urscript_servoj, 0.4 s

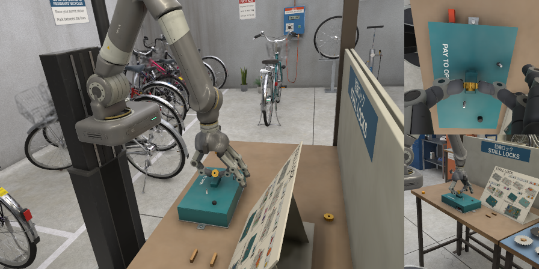R joints -5 28 -5 130 8 25 -27, 461 15 83, 1 5 -100, 99 14 2, 21, tips 0 -25 158, 30 100 173, 0 20 160, -30 101 173. Torso joints 851. Base. Camera 874 -759 599, -47 80 -38, 88 47 -10
servoj([-0.0870, 0.4897, -0.0916, 2.2766, 0.1402, 0.4363, -0.4799])
rq_move(219)
set_thumb([0.000, -0.025, 0.158])
set_index([0.030, 0.100, 0.173])
set_middle([0.000, 0.020, 0.160])
set_ring([-0.030, 0.101, 0.173])
set_torso([0.851])
set_base([0.000, 0.000, 0.0000])

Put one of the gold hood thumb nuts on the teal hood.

servoj([0.2955, 0.5524, 0.1400, 2.2229, 0.3480, 0.5918, -0.9211])
rq_move(244)
set_thumb([0.000, -0.022, 0.157])
set_index([0.030, 0.101, 0.173])
set_middle([0.000, 0.015, 0.158])
set_base([0.000, 0.000, -0.0002])
